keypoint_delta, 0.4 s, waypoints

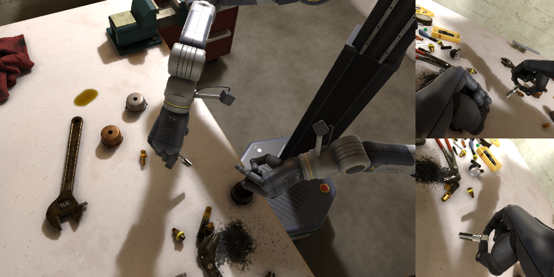R -24 694 359, 0 100 0, -30 0 -95, 1, tips 18 34 107, 18 56 109, 6 44 65, -10 42 58, -22 41 53. L 133 669 323, -73 50 47, 54 0 84, 0, tips 21 -44 80, 18 -48 125, 6 -44 75, -10 -40 66, -23 -39 59. Camera 773, 7 86 51, 100 -8 0

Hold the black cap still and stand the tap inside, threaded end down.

R501447500498499496501499504t501510495i502490494m500501498r500500498l500501499 L500500500500500500500500500t500499501i499500500l500500500
